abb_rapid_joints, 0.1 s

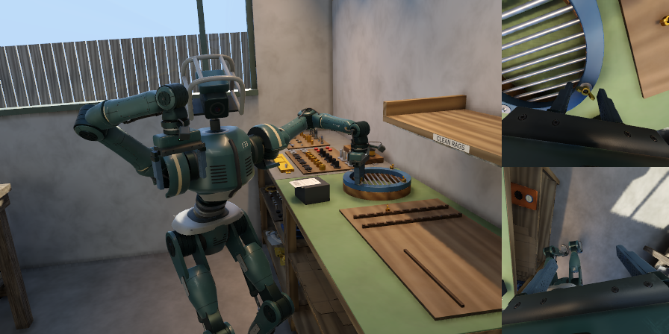R joints -14 133 38 94 -47 101 -152, 383 -323 315, 0 0 -100, 0 -100 0, 110. L joints 62 111 -62 114 -80 87 27, 272 515 79, 1 0 -100, 36 -93 0, 46. Torso joints 317. Base. Camera 1287 -749 623, -78 56 -28, 59 80 -7
T_ROB_R: MoveAbsJ [-14.3,132.8,37.7,94.0,-46.7,101.1,-151.6], vmax, fine, tool0;
T_ROB_R: g_MoveTo 110.0;
T_ROB_L: MoveAbsJ [61.8,111.1,-61.6,114.4,-80.3,87.3,26.6], vmax, fine, tool0;
T_ROB_L: g_MoveTo 45.9;
Set_torso [317.4];
Set_base [0.0,0.0,0.0];

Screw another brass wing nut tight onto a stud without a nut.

T_ROB_L: MoveAbsJ [59.5,111.6,-60.1,114.5,-79.8,86.3,54.0], vmax, fine, tool0;
T_ROB_L: g_MoveTo 5.9;
Set_base [0.1,-0.1,0.0];
